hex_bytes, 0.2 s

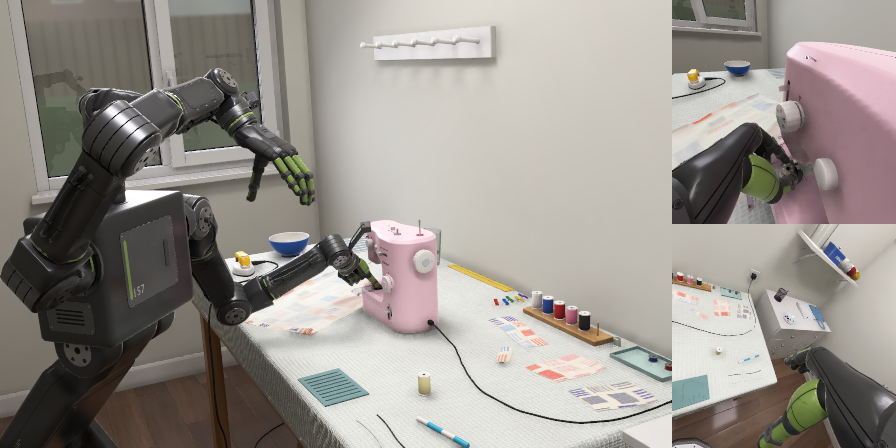R -118 254 1299, 0 100 0, 93 0 -36, 96, tips 15 -12 123, 21 106 124, 4 106 125, -13 107 122, -28 104 102. L 68 631 1905, 62 76 19, 29 1 -96, 7, tips 16 -31 124, 16 -60 125, 7 -45 63, -10 -43 56, -22 -42 51. Camera 718, -1 23 97, 100 6 0

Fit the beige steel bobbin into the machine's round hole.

80080080080080080000080080080080080080080080080080080080080080080080680082C800800800FFF800800800800800800800800800800800800800800800
